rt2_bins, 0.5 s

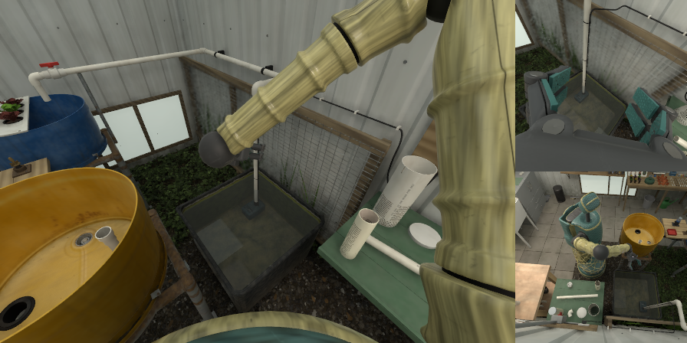R 721 -64 1089, 76 -37 -53, -47 -88 -6, 100. Base. Head -9 41. Camera 133 -13 1495, 74 -11 -66, -15 -99 0

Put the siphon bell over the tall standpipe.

0 128 128 128 128 128 128 27 128 128 64 128 128
